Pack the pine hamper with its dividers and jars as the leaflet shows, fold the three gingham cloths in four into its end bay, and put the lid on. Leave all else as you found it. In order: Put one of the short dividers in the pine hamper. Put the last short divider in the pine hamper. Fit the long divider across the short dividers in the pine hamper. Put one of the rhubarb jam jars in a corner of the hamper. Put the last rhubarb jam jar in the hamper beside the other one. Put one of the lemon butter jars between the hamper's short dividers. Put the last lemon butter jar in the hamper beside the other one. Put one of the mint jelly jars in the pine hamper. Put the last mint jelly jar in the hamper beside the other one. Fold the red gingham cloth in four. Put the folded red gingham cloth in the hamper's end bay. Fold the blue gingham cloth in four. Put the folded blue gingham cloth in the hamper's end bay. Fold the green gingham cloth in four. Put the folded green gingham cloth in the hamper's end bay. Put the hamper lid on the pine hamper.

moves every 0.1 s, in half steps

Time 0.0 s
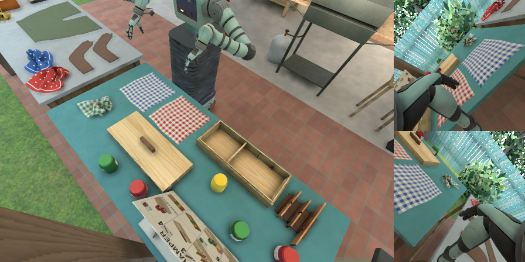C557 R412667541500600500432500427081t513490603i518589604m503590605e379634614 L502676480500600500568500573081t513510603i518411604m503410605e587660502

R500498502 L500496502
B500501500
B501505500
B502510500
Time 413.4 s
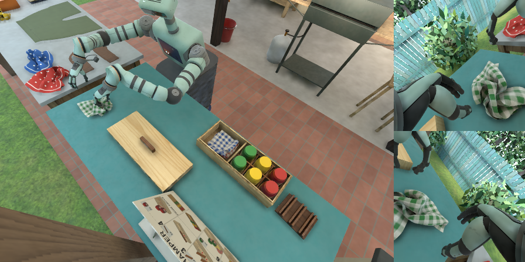C557 R349689447495600491456490411061t513503605i518576605m503576605e358676540 L386692418486598515576500566027t513480604i518441605m503440605e480676421

L501510490525480505500t500498500i500502500
L501510490525480505500t500493498i500505499m500502499
L501508492525480505500t500501500i500500501m500501500
L501508492525480505500i500498500
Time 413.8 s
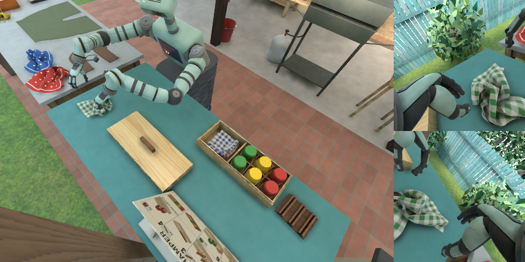C557 R349689447495600491456490411061t513503605i518576605m503576605e358676540 L386694416480593531565489575023t513477604i518443605m503441605e480678421

L503510492525480505500t500504501
L503510492525480505500i500499500
L501510492525480505500
L501510492525480505500
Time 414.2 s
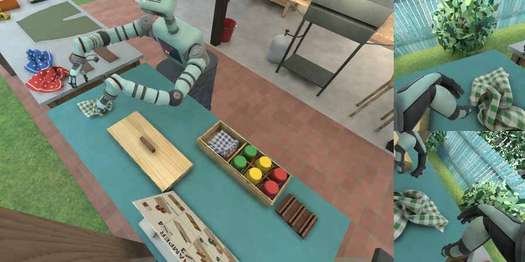C557 R349689447495600491456490411061t513503605i518576605m503576605e358676540 L385697414471585545554476581027t513480604i518441605m503441605e481680421

L501510492525480505500
L501510492525480505500
L501510494525482505500
L501512496523482505500
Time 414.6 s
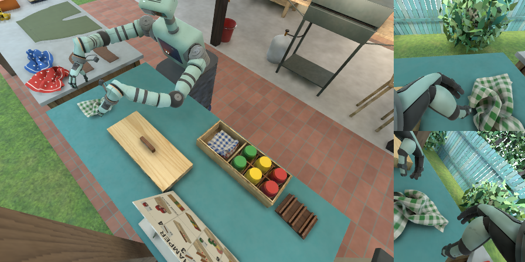C557 R349689447495600491456490411061t513503605i518576605m503576605e358676540 L385700412461574555543462582027t513480604i518441605m503441605e482682421

L500512498519484504500
L498510502512490502500
L495510509508494501500
L494512513
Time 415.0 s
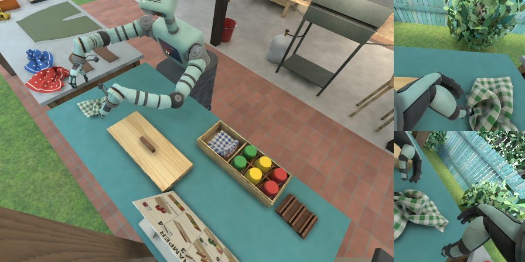C557 R349689447495600491456490411061t513503605i518576605m503576605e358676540 L383703413455568558537455581027t513480604i518441605m503441605e483685422

L494512513
L492510513
L492510513
L492512515
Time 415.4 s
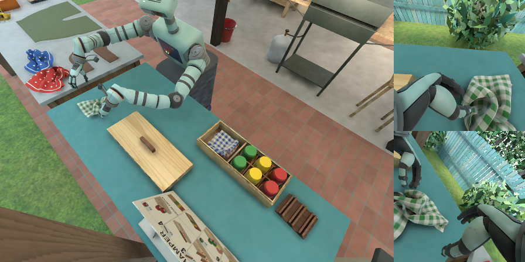C557 R349689447495600491456490411061t513503605i518576605m503576605e358676540 L381706416455568558537455581027t513480604i518441605m503441605e481686423

L494512515
L496508513
L497504508
L497502506
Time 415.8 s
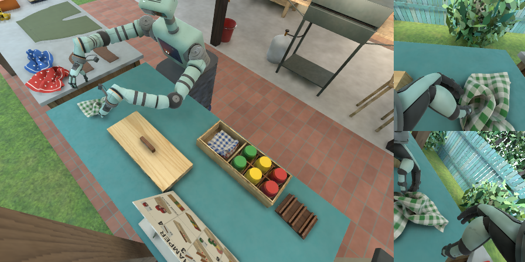C557 R349689447495600491456490411061t513503605i518576605m503576605e358676540 L380708418455568558537455581027t513480604i518441605m503441605e480688424

hold
L502498502
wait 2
Lt500499500i500501500
Lt500498500
Lt500494499i500504499m500502500
Lt500498500i500502500
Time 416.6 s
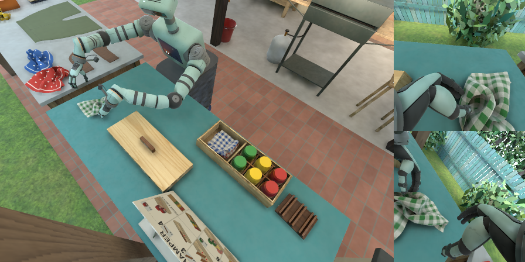C557 R349689447495600491456490411061t513503605i518576605m503576605e358676540 L380708418455568558537455581024t513478604i518443605m503441605e480688424

Lt500497500i500502500m500501500
Lt500494498i500504499m500502499
Lt500501500i500501500m500501500
Lt500498500i500502500m500501500
Lt500501501i500500501m500501501
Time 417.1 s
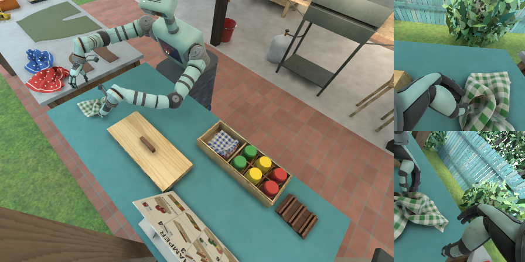C557 R349689447495600491456490411061t513503605i518576605m503576605e358676540 L380708418455568558537455581017t513474604i518446605m503444605e480688424

Li500501500m500500501
Lt500495499i500504499m500502500
Lt500498500i500503500m500505500
Lt500498500i500502500m500502500
Lt500495499i500504499m500502499
Lt500501500i500501500m500501500
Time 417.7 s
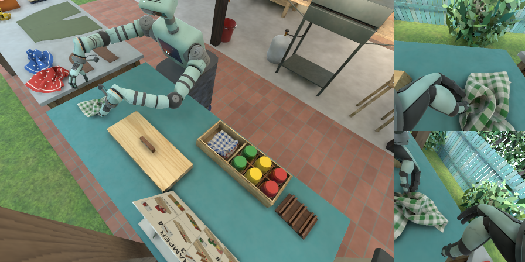C557 R349689447495600491456490411061t513503605i518576605m503576605e358676540 L380708418455568558537455581008t513470604i518451605m503447605e480688424

Lt500497499i500502499m500503499
Lt500501501i500500501m500502500
Lt500501500i500499500m501500500
Lt500497499i500502499m500501499
Lt500501500i501500500m500499500
Lt500496500i500502500m500501500
Lt501493498i500505499m500502500
Lt501490497i499506498m500503499
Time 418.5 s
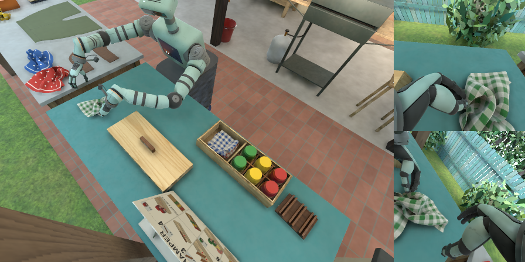C557 R349689447495600491456490411061t513503605i518576605m503576605e358676540 L380708418455568558537455581000t513465603i518454604m504451604e480688424

Lt500503501i500499501m500501501
Lt499503502i500498501m500499501
Lt500499500i500501500m500501500
Lt500498501i500503500m500505500
Lt500498501i500503501
Lt500498501i500503501m500504500
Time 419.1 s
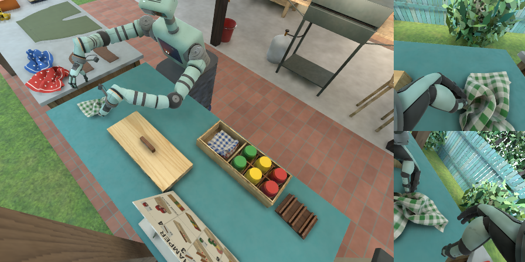C557 R349689447495600491456490411061t513503605i518576605m503576605e358676540 L380709418455568558537455581000t513466604i518455605m504454605e480688424

Lt500496500i500505499m500505500
Lt500495500i500507498m500505500
Lt500494499m500505500
Li499503499m500501499
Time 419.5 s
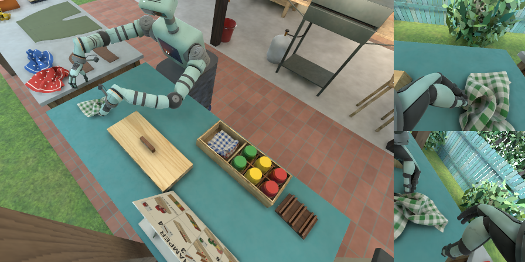C557 R349689447495600491456490411061t513503605i518576605m503576605e358676540 L380709418455568558537455581000t512465606i518457606m504459606e480688424

Lt501489496i499507497m500504498
Lt502484495i498510496m500505498
Lt502483494i499511495
Li499510496m501505498
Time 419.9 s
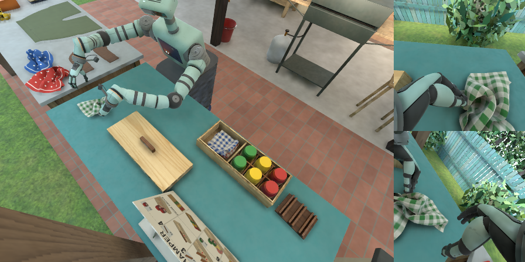C557 R349689447495600491456490411061t513503605i518576605m503576605e358676540 L380709418455568558537455581000t510464605i515459605m503460606e480688424

hold
Lt504482494
hold
Lt502488496i498505498m500502498
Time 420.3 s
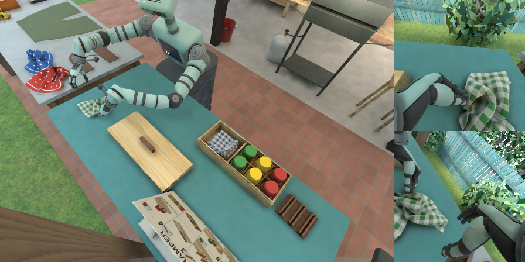C557 R349689447495600491456490411061t513503605i518576605m503576605e358676540 L380709418455568558537455581000t512463605i519460605m504460606e480688424

L502494502t501505500i499493501m499488501
L506490499t501520500i499478501m499475501
L507488495t501522500i499475501m500476500
L509486493t500521499
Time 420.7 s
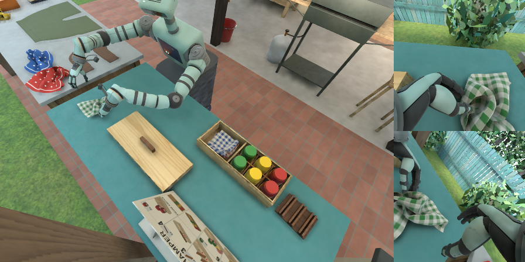C557 R349689447495600491456490411061t513503605i518576605m503576605e358676540 L380707417455568558537455581029t513480606i518440607m503437606e480688424

L509484493t500512499i499489499m500493499
L509484493500498502500m500497499
L511484492i500498499
L511484492
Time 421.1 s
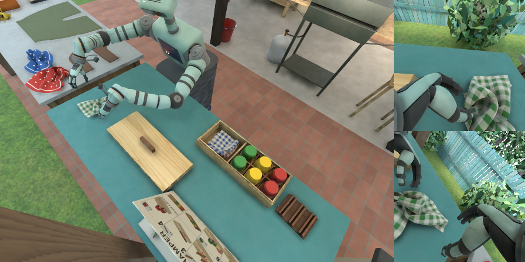C557 R349689447495600491456490411061t513503605i518576605m503576605e358676540 L382704415454568558537455581043t513488605i518433606m504433605e482687422

L509482493
L509484493498500500500
L509486495
L508488497
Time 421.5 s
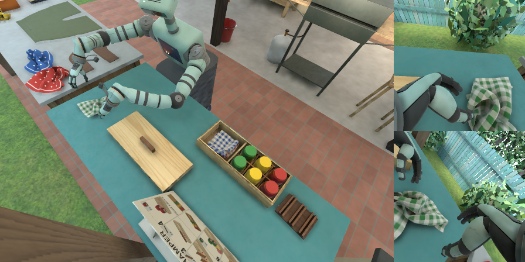C557 R349689447495600491456490411061t513503605i518576605m503576605e358676540 L384702413454568557537456582044t513489605i518433605m504432605e483685421

L506490497
hold
hold
Ri500499500
R504496501500504500500t500505500i500495500m500495500 L504496501
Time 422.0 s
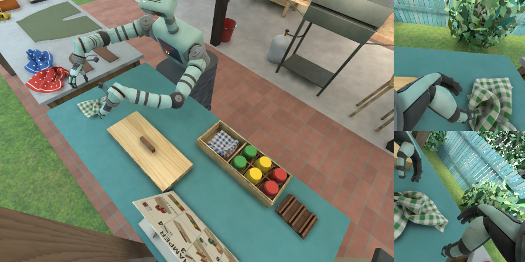C557 R349689447495600491456490411061t513503605i518576605m503576605e358676540 L384701413454568557537456582044t513489605i518433605m504432605e483685421

R508498503500508500500 L508492501498502502500
R514500502502516500500i500495500m500495500 L514488498
R517500504502524498500t500504500i500496500m500496500 L520486497496504503500
R521500503502528498500m500499500 L522484497495504505500
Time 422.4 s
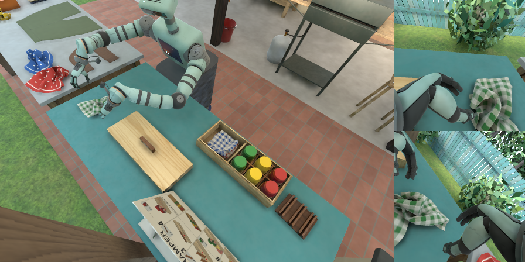C557 R351690447495600493446491416050t513508605i518570605m503570605e358675539 L386700412454568557539458582044t513489605i518433605m504432605e486685420

R525500503502532498500t500507500i500495500m500497500 L524482497495504505500
R525500503504534497500t500500499i500499500m500499500 L528482496495506505500
R525502503504534497500t499500500i500501500 L528482496495506505500
R527500502502534498500t500498500 L525480495495506505500
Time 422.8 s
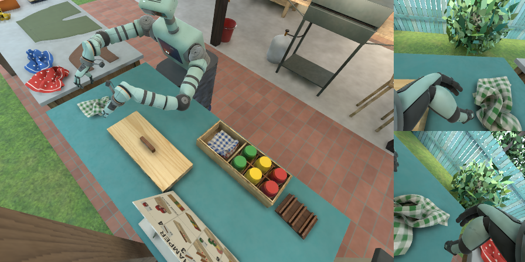C557 R356691447496600496427494432045t513511604i518567605m503569606e360673535 L392696411454569556543463582044t513489605i518433605m504432605e492685418

R525500505502534498500 L525482495495506505500
R525504503504534497500 L526482496495504505500
R524506501504536497500 L526482498495504505500
R526508500502536498500 L526484500495506507500
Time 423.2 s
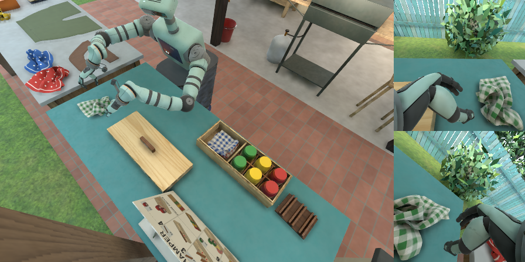C557 R361692448497600499411497454046t513510604i518569605m503569606e363670529 L397693410453570554547468582044t513489605i518433605m504432605e497685416

R528512498500534498500 L526486500495506507500t500498500i500502500m500502500
R528516496500534498500 L527490504495506507500t500495500i500503500m500501500
R528516496502534498500 L529492506495506509500t500498500i500502500m500502500
R528514496500534498500 L529494508495506509500
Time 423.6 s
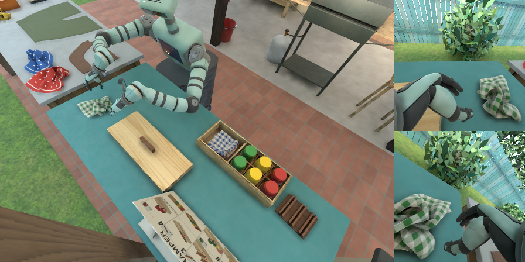C557 R367696446498600500402498479046t513510604i518569605m503569606e367666522 L403692410451569553553475581039t513486605i518435605m504434605e505687416

R528514496500534498500e524466468 L529494508495506509500
R526516498500534498500e526458468 L530494510497506510500t500501500
R524514499500532498500e528464470 L530492510497506510500
R520514499500526498500e527478474 L530494510495506509500
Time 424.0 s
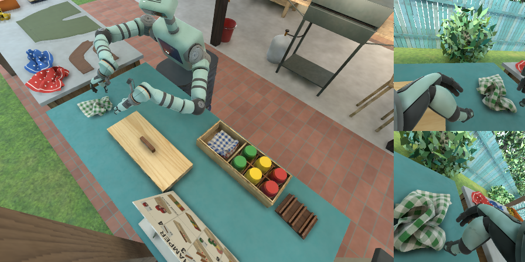C557 R372700445500600500400500504046t513510604i518569605m503569606e372658516 L409691412448567553558481579040t513487605i518435605m504435605e513690416

R514516500500518500500e521492479 L529494508495506509500
R508520501500510500500e514502484 L528494510495506509500
R504520501500504498500e507508491 L528496510495506509500
R501520504500502498500 L527496508495506509500
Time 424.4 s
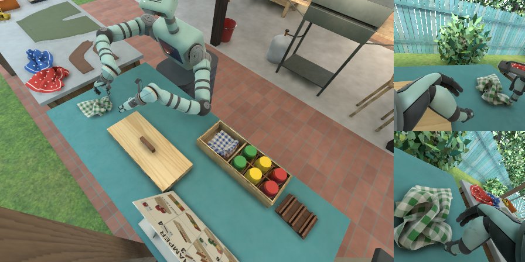C557 R374705445500600500401500514046t513510604i518569605m503569606e375656513 L416690413446566553562489578040t513487605i518435605m504435605e520693417

R501520504 L529494508497506508500
R503520504 L530494510497506508500
R500518502 L528494510495506509500
R501518504 L525494509495504509500
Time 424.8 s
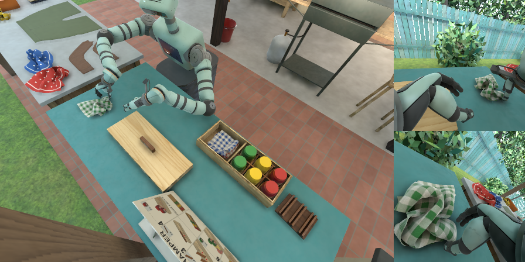C557 R375710445500600500401500514046t513510604i518569605m503569606e375659513 L422690415444564553566496575040t513487605i518435605m504435605e528696419

R501514504 L521496507497504506500
R500508502 L515496506499504504500
R500504502 L509496505499502504500
L505496503
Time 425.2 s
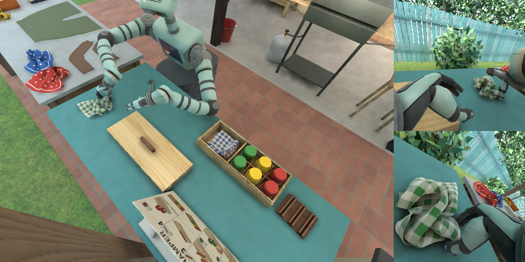C557 R375713445500600500401500514046t513510604i518569605m503569606e375661513 L425689416442562553567500574040t513487605i518435605m504435605e532697421

R501498504
hold
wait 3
R501496504 L499496504
R499496506
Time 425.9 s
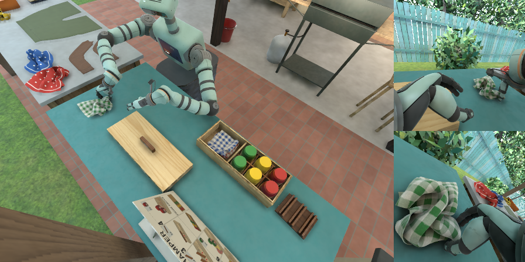C557 R374713445500600500401500514046t513510604i518569605m503569606e375661513 L425689416442562553567500574040t513487605i518435605m504435605e532697421

L499496504
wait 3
R500498502
hold
R501500504
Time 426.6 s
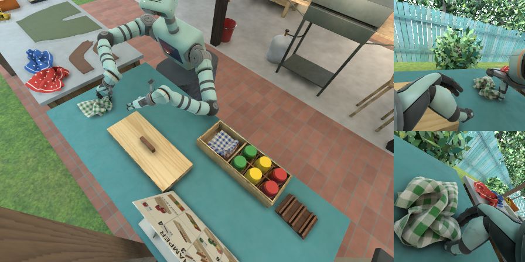C557 R374714445500600500401500514046t513510604i518569605m503569606e375661513 L425689416442562553567500574040t513487605i518435605m504435605e532697421

R501500504
R501500504t500502500i500499500m500499500
R500500502t500507500i500496500m500498500
Rt501511499i500493499m500496499
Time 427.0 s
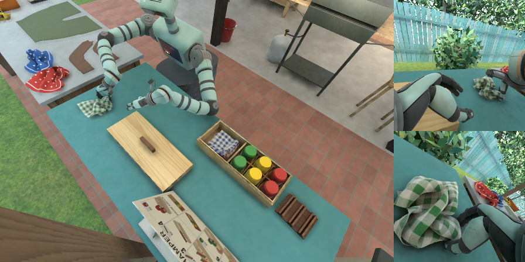C557 R374714445500600500401500514041t513514605i518566605m503568605e375661513 L425689416442562553567500574040t513487605i518435605m504435605e532697421

R503500504t501513498i500492499m500495499
Rt500508498m500494499
Rt500508499i500494500m500494500
R500500502t500503500
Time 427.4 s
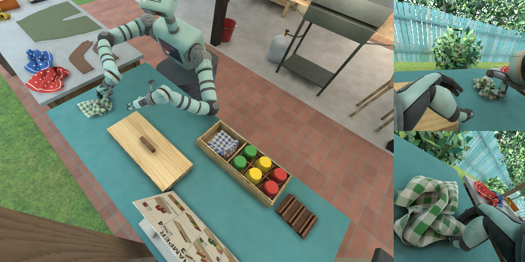C557 R374714445500600500401500514023t513525603i518559605m503561604e375661513 L425689416442562553567500574040t513487605i518435605m504435605e532697421

Rt500500501i500497500
Rm500498500
Rt499498501
hold
Rt500496501i500500501m500500501
Rt500498501i500501501m500501501
R503500504t500503500i500498500m500499500
Rt500508498i500495499m500497499
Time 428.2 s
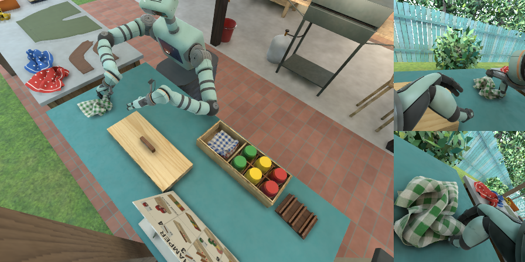C557 R374714445500600500401500514023t513524604i518559605m503559605e375661513 L425689416442562553567500574040t513487605i518435605m504435605e532697421

R501500504t500506498i500496499
Rt500507498i500494499m500497499
Rt501506499i500495499m500498500
Rm500498500
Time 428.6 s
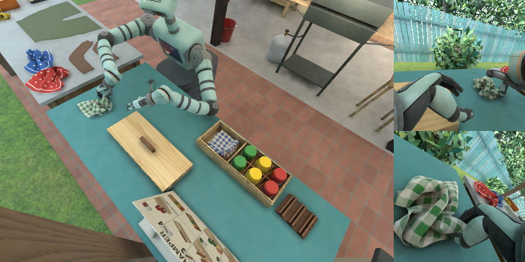C557 R374714445500600500401500514010t513532602i518554604m503555604e375661513 L425689416442562553567500574040t513487605i518435605m504435605e532697421

Rt500504499i500496499m500498500
R500500502t500503499m500497500
Rt500503499i500497500
hold
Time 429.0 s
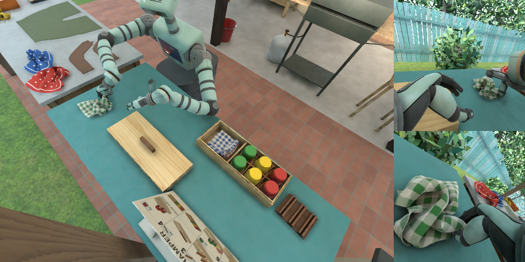C557 R374714445500600500401500514002t514537601i518549604m503552604e375661513 L425689416442562553567500574040t513487605i518435605m504435605e532697421

R503500504t500502500i500498500m500498500
R503502504
Rt500500501i500499500
Rt500502500i500497500m500499500
R500500502t500503499i499497499m500498500
Rt500504499i499496499
Rm500498500
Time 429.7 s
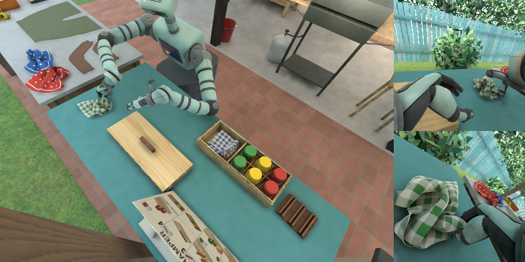C557 R374714445500600500401500514000t514538602i517548604m503549604e375661513 L425689416442562553567500574040t513487605i518435605m504435605e532697421

R503500504
Rt500504499i500496499
Rm500499500
Ri500495499
Rm500499500
Rt500505498
R503500504i500494498m500499499
hold
Rm500499500
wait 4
L500498502
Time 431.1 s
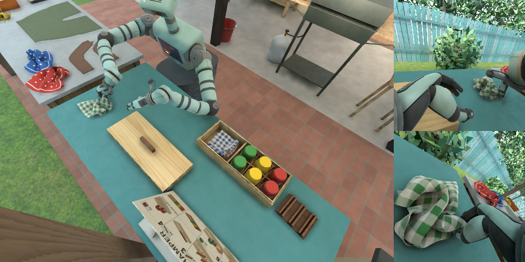C557 R374714445500600500401500514000t513539602i518548604m503547604e375661513 L425689416442562553567500574040t513487605i518435605m504435605e532697421

R500494502 L500500502
R501488504e508482499 Le493504507
R501478504e512468500 Le494498513
R503470504498500500500e516464502 L501498504e496492517
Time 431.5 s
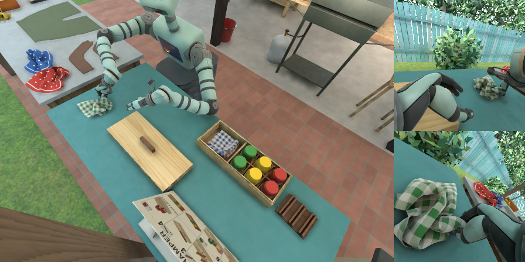C557 R374711445500600500401500514000t513539602i518548604m503547604e376657513 L425689416442562553567500574040t513487605i518435605m504435605e532697422

R503468504e520466501 Le496490519
R501466504e522466501 Le495488523
R499464504e523464503 Le495484525
R501460504e525462503 L500500502500500498500e498480527
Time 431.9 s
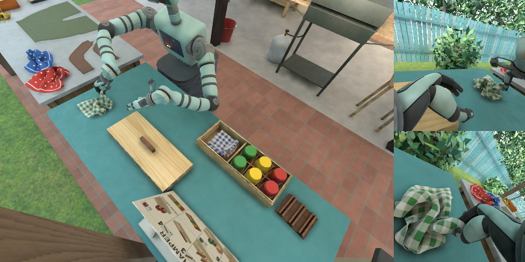C557 R374704445500600500401500514000t513539602i518548604m503547604e380647514 L425690416442562553568500574040t513487605i518435605m504435605e532694427

R501458504e527464502 L501500504e496478529
R501458504e527464502 Le496476529
R501458504e527466502 Le496476527
R498458502e527468502 Le496476527
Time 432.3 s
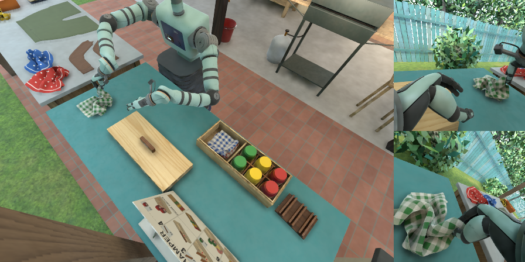C557 R374695445500600500401500514000t513539602i518548604m503547604e385638515 L425690416442562553568500574040t513487605i518435605m504435605e533689433

R500460502e526470500 L500498502500500500500e496474527
R501460504e526472500 L500496502e493472525
R501464504e526476500 Le493472523
R500466502e524480501 Le493474521
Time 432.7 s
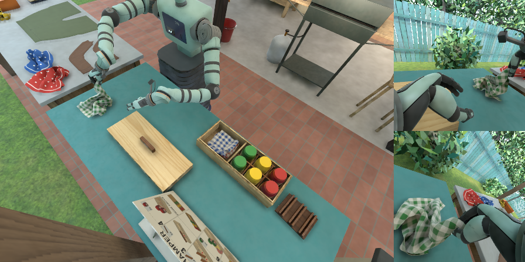C557 R374687445501600500401501514000t513539602i518548604m503547604e390631516 L425689416442562553568500573040t513487605i518435605m504435605e532683439

R501472504e522486499 Le492478517
R501476504e518490500 L500496502e494482513
R500480502e514494498 Le493486509
R499486504e510502497
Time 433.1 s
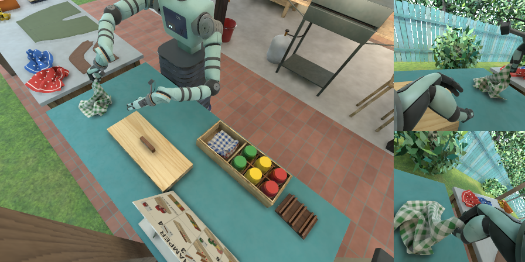C557 R374683445501600500401501514000t513539602i518548604m503547604e394628517 L425690416442562553568500573040t513487605i518435605m504435605e532678442

Re506506499 L499494504
R501496504
L500494502
hold
